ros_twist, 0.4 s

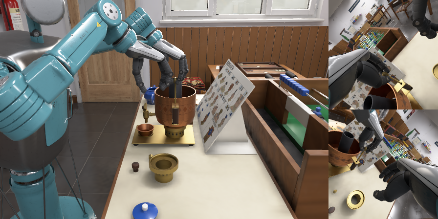R 539 -184 306, 8 4 -100, 94 34 8, 37, tips 15 21 124, 24 73 125, 7 73 125. L 603 -37 281, 9 0 -100, -98 17 -9, 5, tips 15 -36 124, 24 -56 125, 6 -56 125. Base. Camera 592 -862 529, -3 92 -40, 100 3 -1

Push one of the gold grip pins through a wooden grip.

right_twist: {linear: {x: 0.000, y: 0.000, z: 0.000}, angular: {x: 0.00, y: 0.00, z: 0.00}}
right_gripper: {position: 0.037}
right_thumb: {thumb_x: 0.000, thumb_y: 0.000, thumb_z: 0.000}
right_index: {index_x: 0.000, index_y: 0.000, index_z: 0.000}
right_middle: {middle_x: 0.000, middle_y: 0.000, middle_z: 0.000}
left_twist: {linear: {x: 0.000, y: 0.000, z: -0.022}, angular: {x: 0.00, y: 0.00, z: 0.00}}
left_gripper: {position: 0.000}
left_thumb: {thumb_x: 0.000, thumb_y: 0.000, thumb_z: 0.000}
left_index: {index_x: 0.000, index_y: 0.000, index_z: 0.000}
left_middle: {middle_x: 0.000, middle_y: 0.000, middle_z: 0.000}
cmd_vel: {linear: {x: 0.000, y: 0.000}, angular: {z: 0.000}}
